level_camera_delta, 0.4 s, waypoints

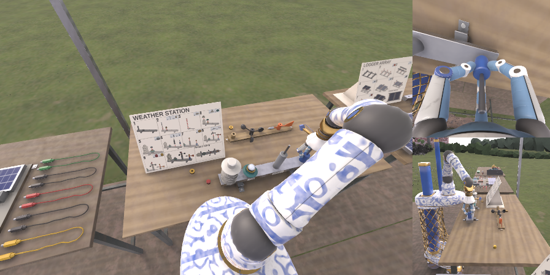R 484 664 439, 0 100 0, 100 0 -2, 25, tips 0 -20 146, 19 11 146, -18 10 146. Base. Head -14 50. Camera 756, 0 77 64, 100 0 0

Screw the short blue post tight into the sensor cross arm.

R500500500500593500485t500519490i473487483m526485483 B500500500 E501500
